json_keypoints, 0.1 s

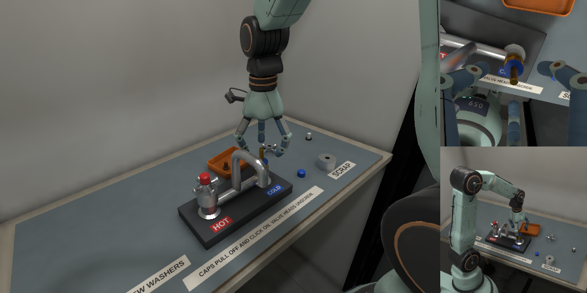R 352 -98 154, 0 0 -100, -22 -97 0, 70, tips 0 -43 146, 38 21 147, -37 22 146. Base. Camera -1 254 456, 72 -47 -51, -58 -81 -8
{"arm": {"points": [352.2, -97.5, 273.8, 362.5, -54.0, 153.6, 342.3, -142.0, 153.9], "thumb": [0.0, -43.4, 146.0], "index": [37.6, 21.3, 146.8], "middle": [-36.7, 22.0, 146.5]}, "base": [0.0, 0.0, 0.000]}

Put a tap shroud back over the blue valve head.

{"arm": {"points": [352.2, -97.5, 300.9, 362.2, -53.7, 180.8, 341.9, -142.3, 181.1], "thumb": [0.0, -43.4, 146.2], "index": [37.4, 21.4, 147.0], "middle": [-37.3, 22.1, 146.6]}}
